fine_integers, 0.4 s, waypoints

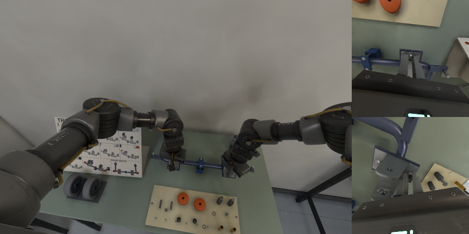R 492 -189 89, 0 0 -100, -79 -61 0, 12. L 493 79 91, 0 0 -100, 13 99 0, 12. Base. Camera 128 12 816, 68 10 -73, 15 -99 0
49215,-18904,8947,-28174,13887,33,1204,49285,7915,9109,1998,31339,-60,1206,0,0,0

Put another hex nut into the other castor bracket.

49209,-18892,8636,-28068,14014,-30,0,49309,7932,8704,2123,31289,70,0,-7,0,-11
